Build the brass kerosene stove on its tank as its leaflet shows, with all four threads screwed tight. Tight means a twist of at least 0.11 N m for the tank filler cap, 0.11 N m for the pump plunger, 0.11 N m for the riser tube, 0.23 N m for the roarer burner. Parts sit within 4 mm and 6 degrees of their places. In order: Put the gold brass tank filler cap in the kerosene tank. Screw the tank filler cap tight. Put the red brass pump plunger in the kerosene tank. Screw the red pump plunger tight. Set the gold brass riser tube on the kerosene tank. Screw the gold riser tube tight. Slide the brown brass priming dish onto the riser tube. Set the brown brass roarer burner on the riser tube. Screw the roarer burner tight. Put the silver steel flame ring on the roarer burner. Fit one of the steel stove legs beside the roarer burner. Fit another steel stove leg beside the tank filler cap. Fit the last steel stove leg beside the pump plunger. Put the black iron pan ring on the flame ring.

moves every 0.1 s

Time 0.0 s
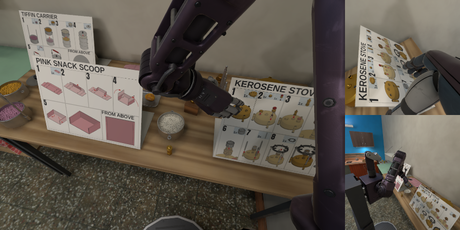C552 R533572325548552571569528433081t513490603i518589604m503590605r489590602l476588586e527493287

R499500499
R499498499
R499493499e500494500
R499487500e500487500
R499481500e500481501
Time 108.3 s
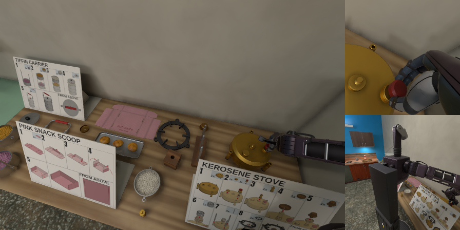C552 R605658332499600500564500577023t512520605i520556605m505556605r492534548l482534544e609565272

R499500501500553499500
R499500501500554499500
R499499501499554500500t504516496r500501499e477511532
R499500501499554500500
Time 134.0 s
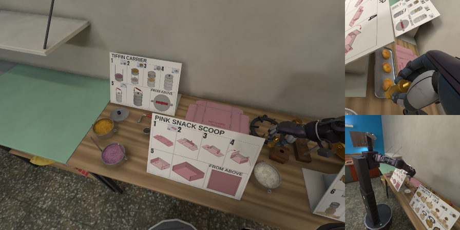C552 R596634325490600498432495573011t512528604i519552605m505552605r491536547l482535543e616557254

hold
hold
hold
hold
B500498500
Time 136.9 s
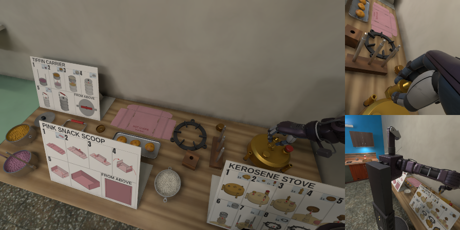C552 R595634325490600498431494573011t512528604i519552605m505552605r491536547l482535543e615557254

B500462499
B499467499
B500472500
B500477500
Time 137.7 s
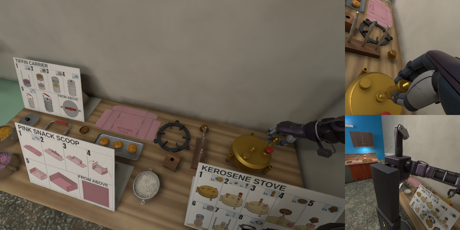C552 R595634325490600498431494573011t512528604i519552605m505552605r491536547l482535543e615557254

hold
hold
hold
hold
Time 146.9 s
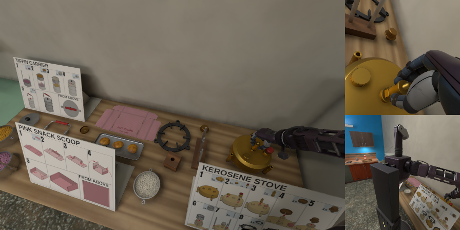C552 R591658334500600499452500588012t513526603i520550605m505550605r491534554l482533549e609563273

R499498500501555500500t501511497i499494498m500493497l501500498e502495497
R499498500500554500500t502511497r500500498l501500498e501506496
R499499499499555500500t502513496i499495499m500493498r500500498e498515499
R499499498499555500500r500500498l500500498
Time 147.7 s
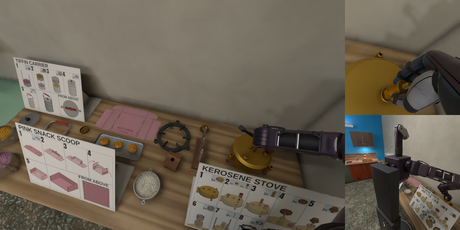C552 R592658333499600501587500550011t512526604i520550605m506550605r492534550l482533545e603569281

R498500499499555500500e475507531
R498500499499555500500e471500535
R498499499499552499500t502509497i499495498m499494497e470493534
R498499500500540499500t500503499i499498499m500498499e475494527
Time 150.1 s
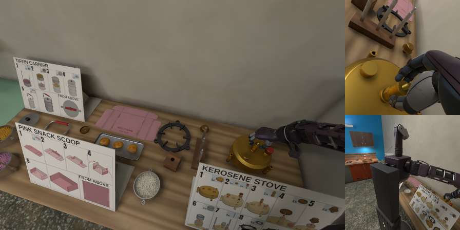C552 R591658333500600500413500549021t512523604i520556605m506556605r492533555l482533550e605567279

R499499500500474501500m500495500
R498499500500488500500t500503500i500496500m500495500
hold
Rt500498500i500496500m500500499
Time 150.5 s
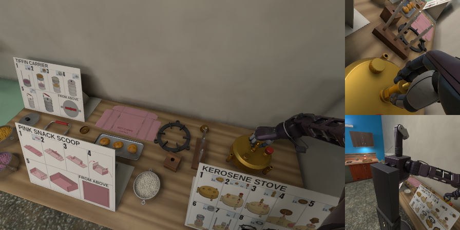C552 R591658333500600499404500527014t512525604i520551605m506551606r492533555l482533550e601570283

R499499499500500500500t501505499i499499500m499497499
Rt501511497i499498499m499495498r500500498l500500498
Rt501513496i499497498m499494497
R499499499500501500500t501509498i499498499m500495498r500500497
R499499500500507500500t501510498i499496499m500494498l501500498
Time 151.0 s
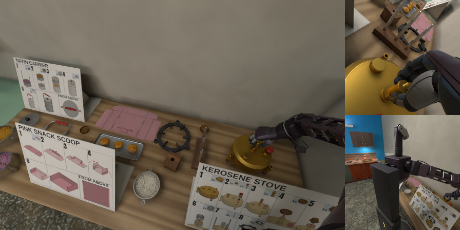C552 R591658333500600499404500528011t513527604i520551605m505551605r492533553l482533548e601570283

R498499500500517500500r500500498
R499499500500532499500r500500498l501500498
R499500499500546500500
R499499499500553500500t501511497r500500498l500500498
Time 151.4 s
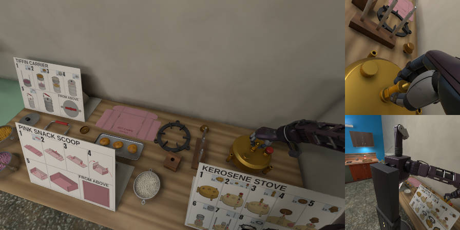C552 R591658334500600499424500564011t513526605i520550605m505550605r492533551l483533546e607566276

R499499500500553500500t501512496m500493497r500500498l500500498
R499499500501554500500t501513495i499495498
R499499501501554500500t501514495m500492496r500501498l500501499e502496497
R499499500500554499500e501510495
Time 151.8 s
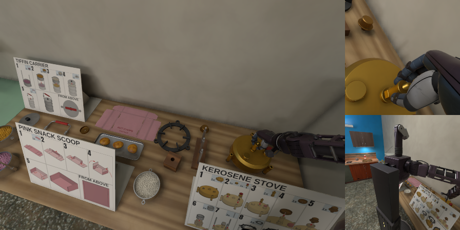C552 R591658334498600501489499599011t512526604i519550605m506550605r492533549l482533544e609561273

R499499499499554499500t502515495m499493497l500501499
R499499499499554500500r499501499l500501499
R499500500500554500500
R499500500500554499500
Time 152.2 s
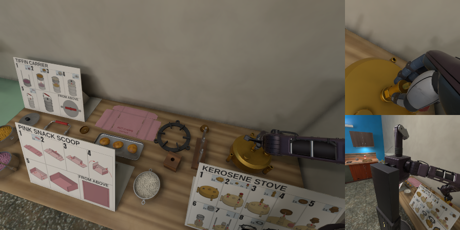C552 R591658333498600501561501579011t511527604i520550605m505551606r492535547l482534543e607567276

R499499500499555499500e480512528
R499499500499554499500e477509530
R499500499499554499500i499494498m500492496r500501500l500501500e474504533
R499500499499554500500e471497535
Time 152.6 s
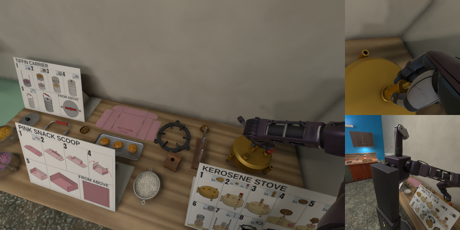C552 R592658333499600501599500513011t512527604i520551605m505550605r491535547l482535543e598570288

R499499499500552500500t502510497i499496499m500494498e471495533
R499499499500540499500t500504499i500499500m500498500l500499500e477496523
R499499499500525499500t500499500i500501500m500501500r500499500
R499499499500505500500t500497500i500503500m500503500e496498504
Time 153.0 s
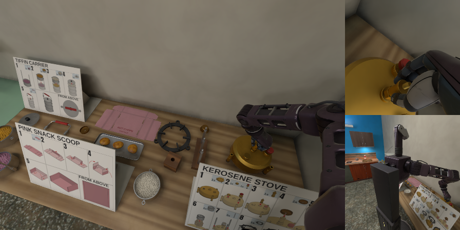C552 R592658333500600501590500457013t511526604i520551605m506551606r491535547l481535543e589569297

R499499499500488500500t500496500i500505500m499504500e503494499
R499499499500469500500
R499500499500454500500t500498500i500502500m500504500r500500502l501500501
R499500499500447500500t501499500i500501500r500501504l501498502e525495476
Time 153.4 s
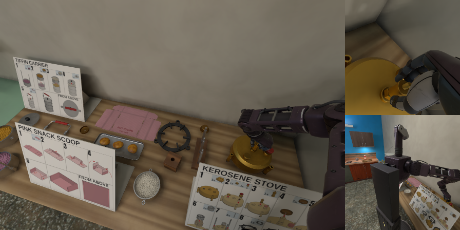C552 R592658333500600501600500493021t511522604i520556605m505555606r492534548l482534543e592566295

R499500498500446501500r500500504l501499504e530502466
R499499499500446501500i500501500e531504460
R500498499501445500500r500500502l500500502
R499499500501445500500r500500502l500500501
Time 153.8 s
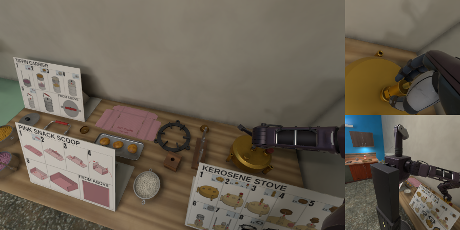C552 R591658334500600500577501564022t512522604i520556605m505557606r492534552l482533547e604566281

R498499500501445501500l500500501e519495468
R499499500501446501500r500500502l500500501
R501499499501445500500l500500501
R500499499501445500500l500500501
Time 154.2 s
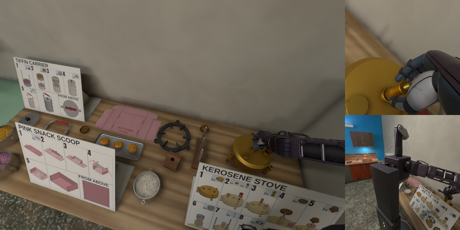C552 R591658334500600499510501600022t512522604i520557605m505557606r492535554l482533548e610564271

R500499500501446501500r500500501l500500501
R499498501501445501500l500500501e493497516
R499498502500445500500r500499501l501500501e491508515
R500499500499446500500
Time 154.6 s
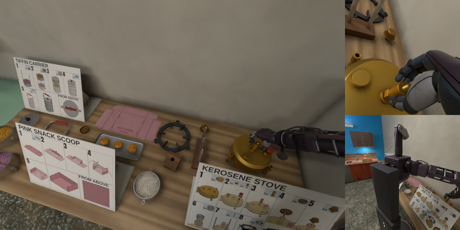C552 R591658334499600501437499577023t512522604i520557605m505557606r492534555l482533549e608563275

R501500497499449499500i500496500m500494499
R500499499500460500500
R499499500500476500500i500496500
R498499500500495500500i500496500m500496500
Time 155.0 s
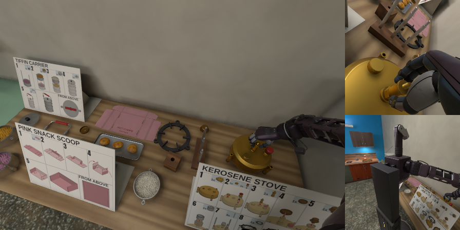C552 R591658333500600500405500531019t512522604i520553605m505552605r492534555l482533550e602569282

R499500499500512500500i500496500m500501500
R500500499500531500500t500503500i499500500m500499500
R500499499500546500500t501507499i499499499m500498499r500500499l500500499
R499498499500553500500t501512497i499496498m500494498r500500497l500500498
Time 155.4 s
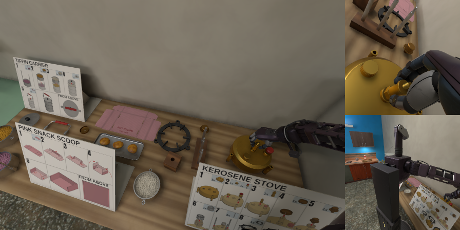C552 R591658334500600499423500563015t513524604i520552605m505551605r492534555l482533550e606566277

R499498499500555500500t501513496i499494498m500494497
R498498500501555500500t502512496i499493498m499493497l501500498
R498498501501555500500m499492497r500500498l501500498e503498494
R499498500500554500500r500500498
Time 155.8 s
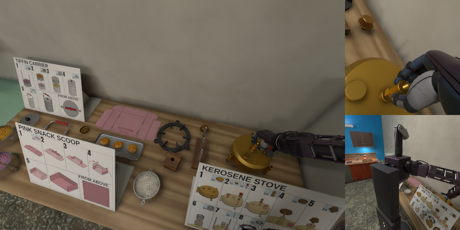C552 R591658334499600501489499599011t512525604i519549604m505549604r492534552l483533547e609562272

R499499499499555500500t503514496i499496499m500495498r500500498l500500498
R499499499500555499500t502513496r500500498l500500498
R499499499500555499500
R499499499500555500500i499494498m500494497r500500498l500501498
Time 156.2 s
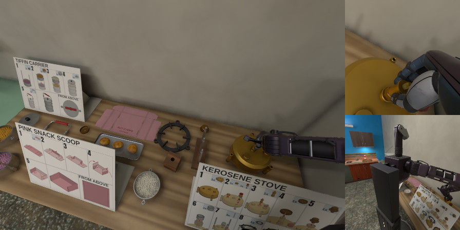C552 R591658334499600501562500579011t512526604i519550605m505550605r492533550l482533545e606566277

R499499499499555500500
R499499499499554500500e477509530
R498499499499555499500r500501499l500501499e474505532
R498499499499554499500e471499534
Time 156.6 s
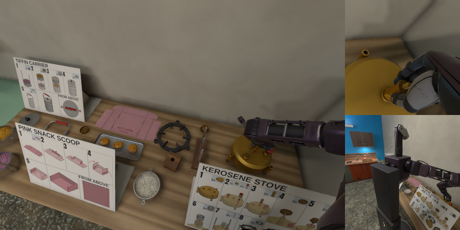C552 R592658333499600501599501513011t512526604i520550605m505550605r492534548l482534543e598570288

R498499499499552499500t502509497i499496498m500495498e471497531
R498499499500540500500t500503499i500498499m500498499e477497524
R498499499500525500500t500499500i500501500m500501500r500499501l500499501
R499498499500505500500t500497500i500503500m500503500
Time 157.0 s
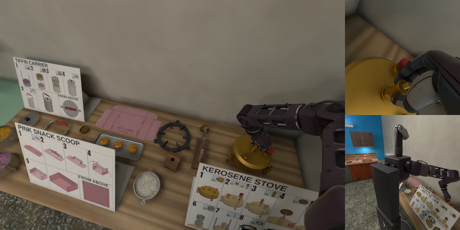C552 R592658333500600501590500457013t512525604i520551605m505551605r492534548l482534543e589569297

R499499499500488500500t500496500i500504500m500503500e502494500
R499499499500468500500
R499499499500454500500t500499500i500503500m500503500r500500501l500500501
R499499499500447500500m500503500r500500503l501499502e526495475
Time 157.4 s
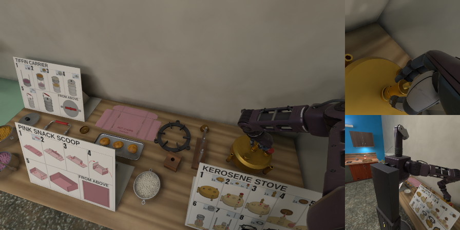C552 R592658333500600500600500494020t512522604i520555605m505554605r492533549l482534544e592565295

R499500499501446500500t500500501l500499504e530503466
R500500498501446500500i500501501r500499502e531505460
R500499499501446500500r500501503l500500502
R500498500501446500500l500500501e524497463
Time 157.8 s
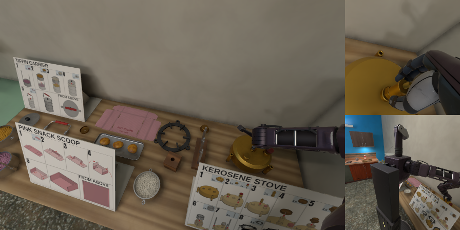C552 R591658334500600500576500564022t512522605i520557606m505557605r492533552l482533548e603566282

R499499500500445501500r500501503l501500501
R500499499500445500500l500500501
R500499499501445500500l500500502
R500499499501445501500
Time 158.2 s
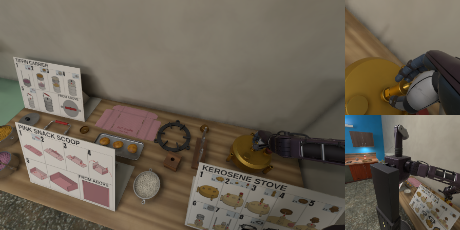C552 R591658334500600499510501600022t512522605i520557606m505557605r492534555l482533549e610563271

R500499501501446501500
R500498502501446501500e493498515
R500498501500445500500e491508515
R500500499499446499500
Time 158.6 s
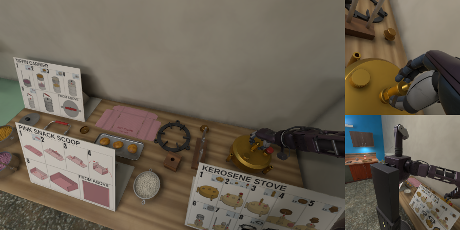C552 R591658334499600500437499578022t512522605i520557606m505557605r492534555l482533550e608563275

R500501497499449500500t500506500i500494500m500496501
R499499499500461501500
R498499500500474500500i500493500m500495500
R498499500500487500500t500501499i500498499m500499499
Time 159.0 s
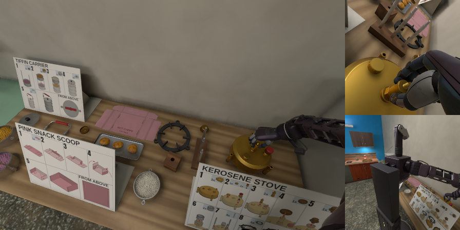C552 R591658333500600500405500531014t512526605i520552606m505553606r492534555l482533550e602569283

Rt501507498i499496499m500497499l500500499
Rt501513496i499495498m500495498r499500498l501500498
Rt501516495i499493498m499494498
R499499500500502500500m499494497r500500497l501500498
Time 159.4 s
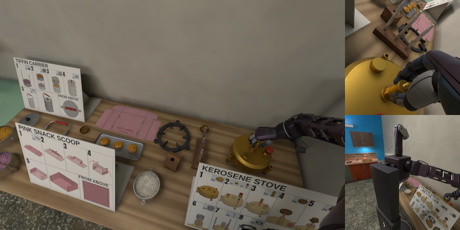C552 R591659333500600500404500527012t513527604i520550606m505552605r492534554l482533549e601570284

R498499500500508500500t501515495i499492497m499493497l501500498
R498499500500516500500r500500498
R498499500500532499500m500495498r500500498l500500498
R499499499500546499500r500500498l500500498
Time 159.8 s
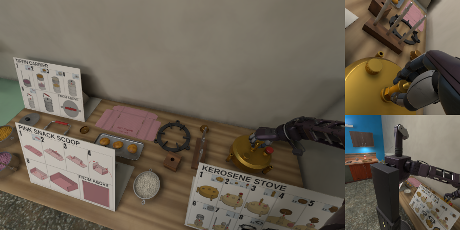C552 R591659334500600499413500549010t512527604i520549605m505550604r492534552l483533546e604567280

R499499499500553500500
R499498500501554500500t503516495i498494498r500500498l500501498
R499498501501555500500
R499498501501554500500e503499494
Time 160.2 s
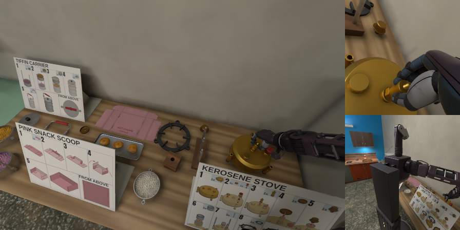C552 R591659334499600500471500596011t511527604i520549605m505551605r492534549l482533544e609562273

R499499501500554500500m500494498r500501498l500501499e501509495
R500499500499554500500
R500499500499554499500
R500499500500555499500
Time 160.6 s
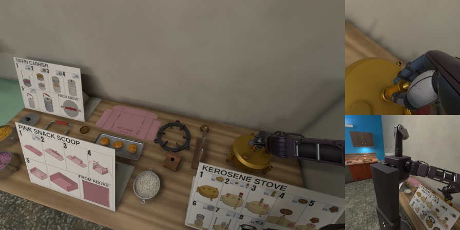C552 R591658333498600500546501589011t512528604i520550605m505551605r492534548l482534543e608566274

R499499500500554499500t503515495i499492497r499501499l500501500
R500499500500554499500e479511530
R500499500499554499500
R500499499499554499500e474504533
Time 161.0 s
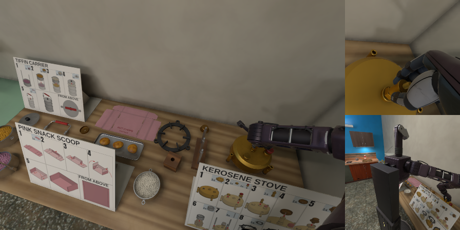C552 R591658333499600501595500532010t512528604i521550605m505551605r491535547l482535543e600570284

R499500499499554500500e471497535
R499499499500552499500t502511496i498494498m500495498r500501500e470493534
R499499499500540499500t500504499i499498499m500499499r500501500
R499499499500525500500t500499500i500501500m500501500r500499500e486499513
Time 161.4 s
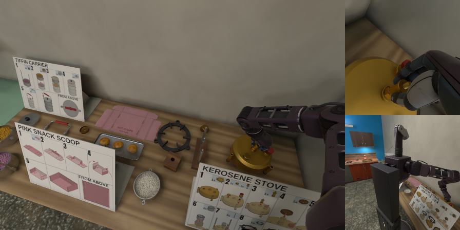C552 R592658333500600501593500464011t512527604i521550605m505551605r491536547l482535543e590569296

R499499498500506500500t500497500i500503500m500503500r500499500
R499499499500488500500t501495500i500505500m500505500
R500499499500468500500t501495500i500507500m500506500r500500503l500498502
R500499499500454500500t501497500i499505500m500503500r500499503l500499502
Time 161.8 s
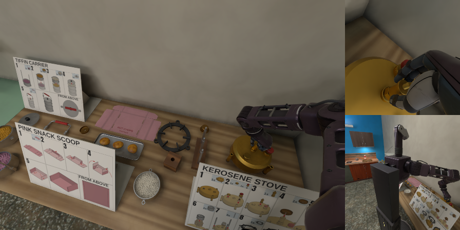C552 R592658334500600501597500475021t512522605i521555605m505556605r491535548l482535543e590567296

R499499498500447500500i499502500r500499506l500498504
R498500498500446501500e529500468
R498499499500446501500l500500501e531505460
R500499499501446500500r500500502l501500501
